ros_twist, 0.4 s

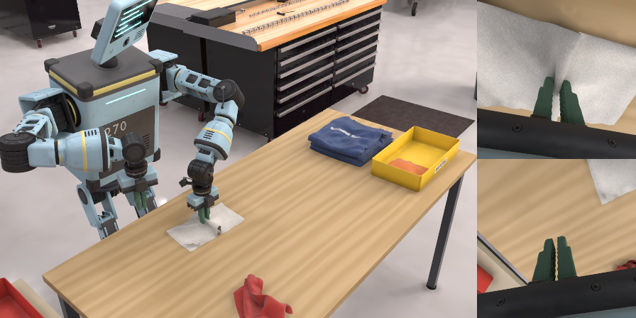R 437 -212 241, -1 0 -100, 33 94 0, 5. L 437 46 37, 1 1 -100, 6 100 1, 11. Base. Camera 1522 -909 1138, -59 62 -51, 73 68 -2

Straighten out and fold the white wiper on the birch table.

right_twist: {linear: {x: 0.000, y: 0.000, z: 0.000}, angular: {x: 0.00, y: 0.00, z: 0.00}}
right_gripper: {position: 0.008}
left_twist: {linear: {x: -0.001, y: 0.003, z: 0.099}, angular: {x: 0.00, y: 0.00, z: 0.00}}
left_gripper: {position: 0.005}
cmd_vel: {linear: {x: 0.000, y: 0.000}, angular: {z: 0.000}}
